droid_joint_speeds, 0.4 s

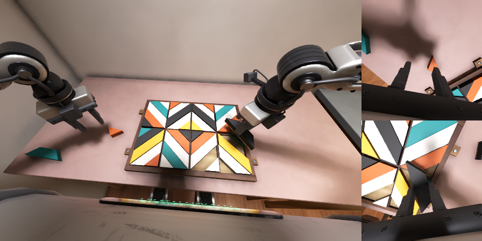R joints 115 53 -120 133 -88 70 42, 326 -181 86, 5 3 -100, 56 -83 0, 30. L joints 118 83 -123 132 -91 83 86, 310 315 80, 0 -1 -100, 62 -78 1, 45. Torso joints 352. Base. Head 4 55. Camera 112 5 414, 57 4 -82, 7 -100 0

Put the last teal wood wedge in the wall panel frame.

[-0.11, -0.07, -0.03, 0.15, -0.20, -0.08, -0.14, 1.00, 0.02, 1.05, 0.25, -0.13, -0.23, 0.47, 0.14, 0.59, 0.003, 0.000, 0.000, 0.000, 0.00, 0.00]
